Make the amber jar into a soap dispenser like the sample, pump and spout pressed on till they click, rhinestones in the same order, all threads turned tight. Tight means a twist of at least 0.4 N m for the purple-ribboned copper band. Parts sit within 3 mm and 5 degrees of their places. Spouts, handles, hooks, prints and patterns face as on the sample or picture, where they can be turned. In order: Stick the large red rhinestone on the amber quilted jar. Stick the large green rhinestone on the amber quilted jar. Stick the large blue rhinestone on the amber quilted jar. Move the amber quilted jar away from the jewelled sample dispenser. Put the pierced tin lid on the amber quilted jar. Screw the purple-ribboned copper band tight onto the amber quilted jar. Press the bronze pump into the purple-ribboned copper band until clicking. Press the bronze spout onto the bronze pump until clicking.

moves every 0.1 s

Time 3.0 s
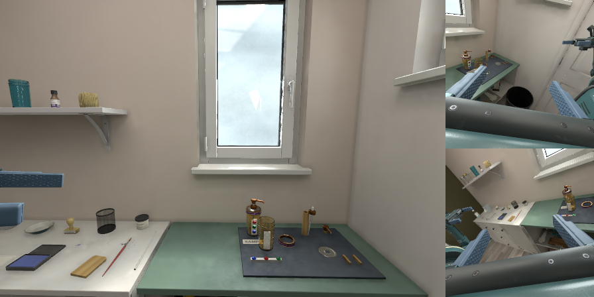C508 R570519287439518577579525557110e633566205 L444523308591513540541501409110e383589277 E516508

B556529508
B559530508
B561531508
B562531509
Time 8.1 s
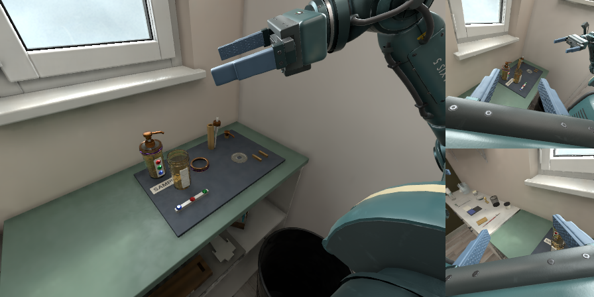C536 R499518326407535507504490599110e604550313 L411508254537519591592502462063e378569184 E469536

R485525516521490486500 L523519533497504502500
R484526516523488485500 L524524533497504502500e499494501
R484526517523487485500 L524528533497504502500e498496502
R484526518522486485500 L524530533497504502500e497493502
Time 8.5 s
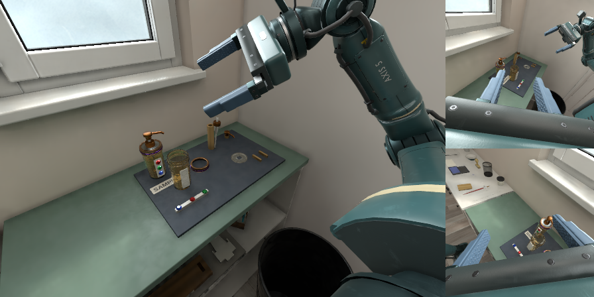C536 R492528333415552506482460590110e591554324 L421518269542525587590503456050e377566183 E469536

R484526518522484485500 L524531533497504502500e496489504
R485525518521483485500 L523532532497504502500e495493511
R485526518520482485500 L523533531497504503500e495500524
R484526518519481485500e474497512 L523533531496505503500
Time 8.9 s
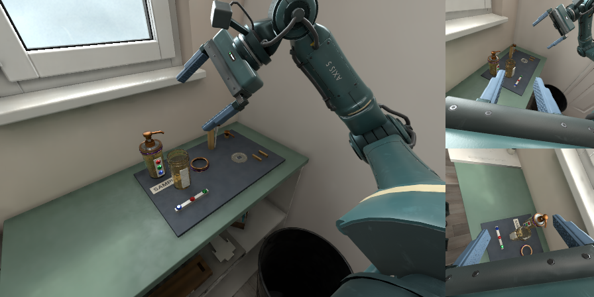C536 R485539341428569505450443565110e578555331 L431532283546531583587504451050e375563189 E469536

R484526518518480486500e476495510 L522533531496505502500
R485526518517479486500 L522534531497504502500
R485526517516478485500 L522535531497504502500
R485526517515478486500 L522534531497504502500
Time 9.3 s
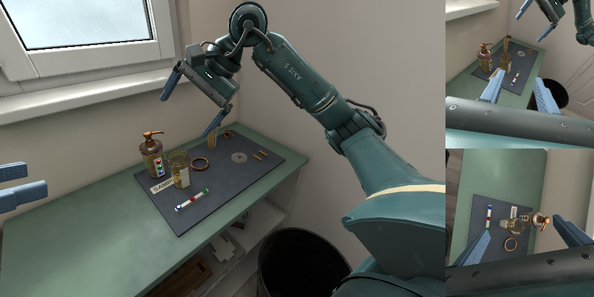C536 R478551349443582503422445530110e567553336 L441546296550537578583504445050e376571205 E469536

R484527517514476486500 L522535531496504502500
R485527517513476486500 L521535530496504503500
R486527516512475486500 L521536529497504503500
R486528516510474486500 L521536529497504502500
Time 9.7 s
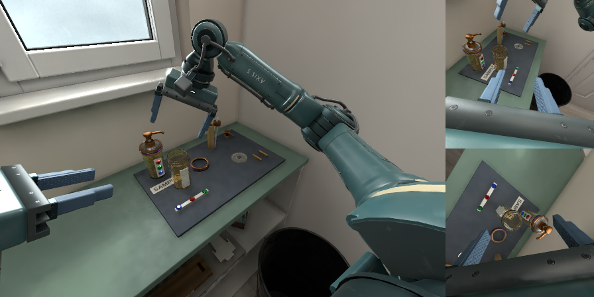C536 R472562356461592502408462490110e555552338 L450562309554543573579504439050e382579219 E469536

R487528516509474486500 L521537529497504502500
R487529515508473486500 L520537529496505502500
R488530513506473486500 L520537529496505502500
R489531512505472487500 L520537529497504503500
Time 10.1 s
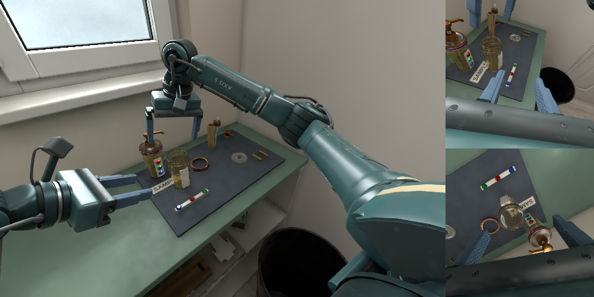C536 R467573362479598501413481455110e542551338 L458576321557547567575502434050e389586230 E469536

R492530510503474488500 L519537527497504502500
R494527507502477489500e479496497 L519538527497504502500
R496520505502483492500e486494498 L518539526497504502500
R498513503501488494500e490495498 L518539525497504502500
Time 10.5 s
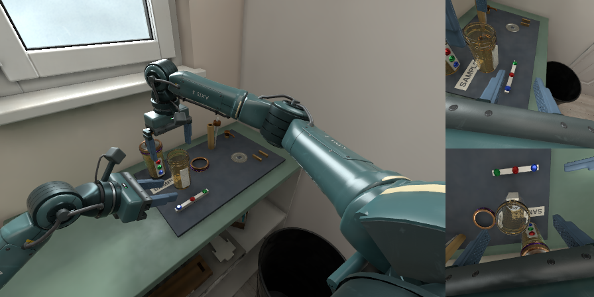C536 R463586366497600500435498424110e533549337 L468594334560553560570502429050e398590240 E469536

R499507501500494497500 L516537522497504502500
R499503500500498499500 L513533519497504502500
L509526514
L506518509499501501500
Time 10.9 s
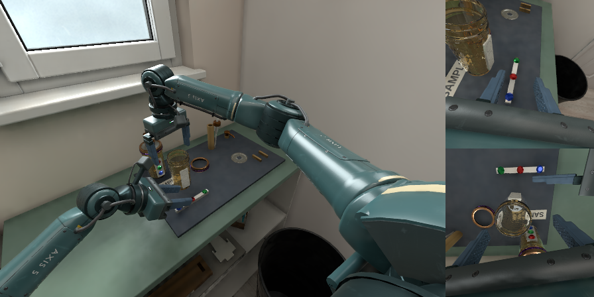C536 R463588366500600500439500421110e531549337 L474608342562557555566500425050e406592246 E469536

L503511504
hold
hold
hold
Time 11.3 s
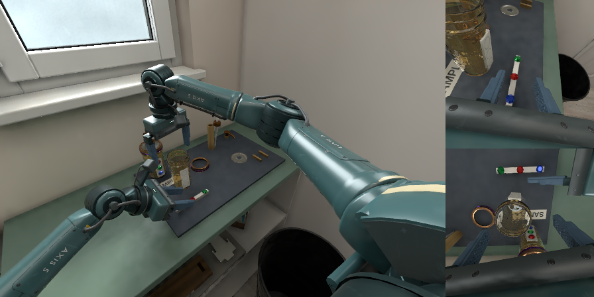C536 R463588366500600500439500421110e531549337 L475611343562557554566500425050e407592247 E469536

hold
R504506501
R508513503
R508521503
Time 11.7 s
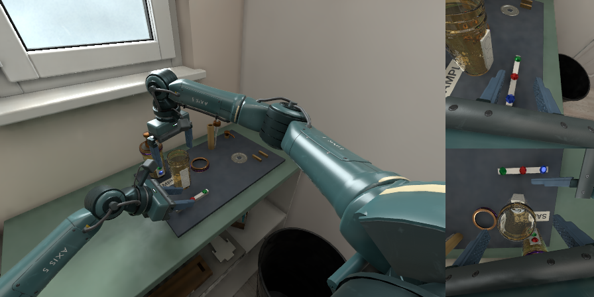C536 R465592367500600500439500421110e532550337 L475611343562557554566500425050e407592247 E469536

R506527501
R503532500
R502533500
R501528500
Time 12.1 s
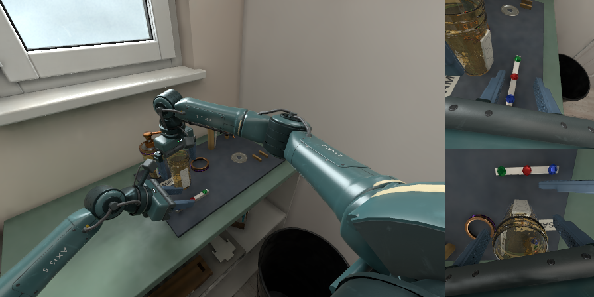C536 R466605367500600500439500421110e535556337 L475611343562557554566500425050e407592247 E469536

R500522500
R500514500
R500508500
hold
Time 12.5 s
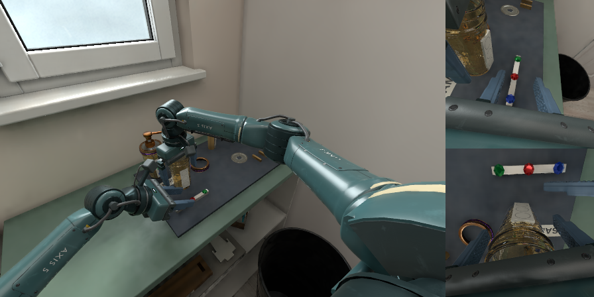C536 R466611367500600500439500421110e535559336 L475611343562557554566500425050e407592247 E469536

hold
hold
R500501500500500500492
R499502500
R499503500
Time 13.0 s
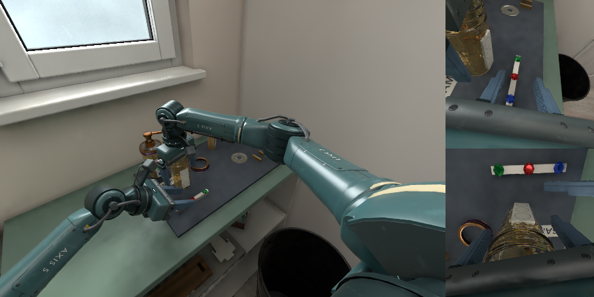C536 R466611367500600500439500421102e535560336 L475611343562557554566500425050e407592247 E469536

R499503499500499500492
R500504499
R500500500500500500492
hold
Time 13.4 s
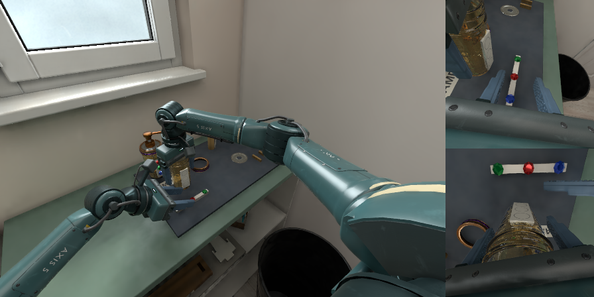C536 R466611367500600500439500421086e534560336 L475611343562557554566500425050e407592247 E469536

R500500500500500500494
hold
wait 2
R501500500
R501501500
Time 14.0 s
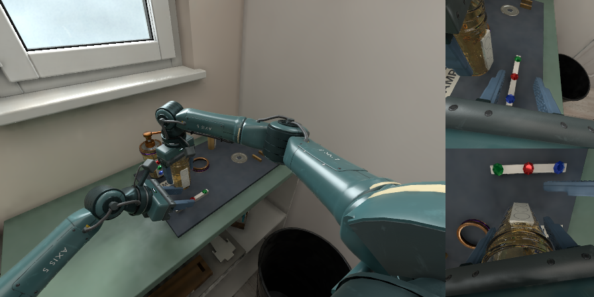C536 R466611367500600500439500421080e535560336 L475611343562557554566500425050e407592247 E469536

hold
R500501500500501500492
hold
R500501500500500500492
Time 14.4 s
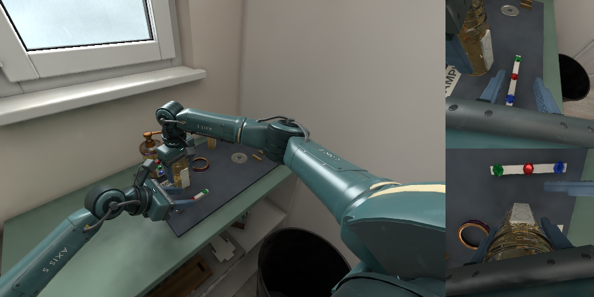C536 R466611367500600500438500421072e535560336 L475611343562557554566500425050e407592247 E469536

hold
R500501500500500500492
hold
R500500500500501501492
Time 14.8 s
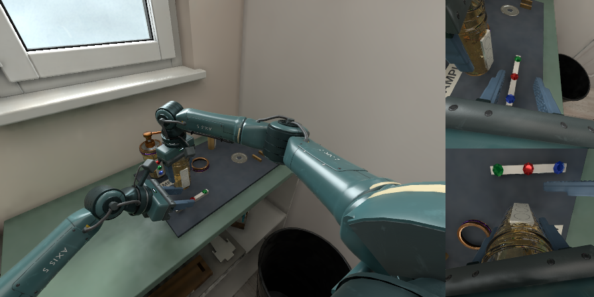C536 R466611367500600500439500421065e535560336 L475611343562557554566500425050e407592247 E469536

R501494500500505503500
R501488500499510506500
R501483501499515509500
R502482501499518511500
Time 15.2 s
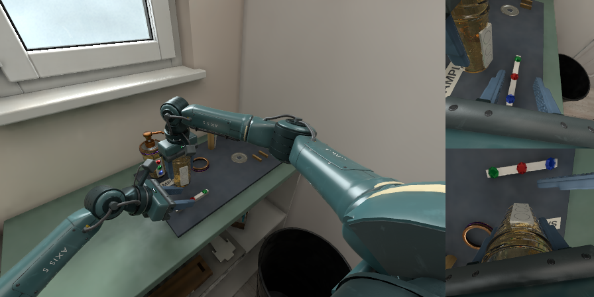C536 R466608367494600500431496428065e539559337 L475611343562557554566500425050e407592247 E469536

R503485501498520512500
R503488500497520512500
R504490500496520512500
R505491501495520512500
